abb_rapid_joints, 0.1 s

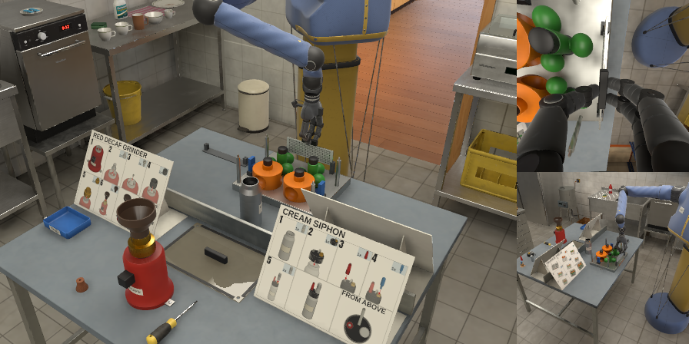R joints 83 54 -110 119 -69 -14 18, 578 -303 164, -3 2 -100, -70 71 3, 8, tips 0 -16 176, 15 15 178, -15 15 178. Torso joints 930. Base. Camera 2363 -852 1192, -83 15 -54, 19 98 -1
MoveAbsJ [83.3,53.9,-110.4,118.6,-68.9,-13.8,18.0], vmax, fine, tool0;
g_MoveTo 8.0;
Set_thumb [0.0,-15.8,175.7];
Set_index [15.2,14.7,178.0];
Set_middle [-15.2,14.6,177.6];
Set_torso [929.7];
Set_base [0.0,0.0,0.0];

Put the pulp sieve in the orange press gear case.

MoveAbsJ [82.9,53.8,-110.4,118.3,-68.6,-14.2,17.8], vmax, fine, tool0;
g_MoveTo 0.0;
Set_thumb [0.0,4.6,165.8];
Set_index [15.2,-1.6,171.2];
Set_middle [-15.2,-1.2,171.0];
Set_base [0.1,0.0,0.0];
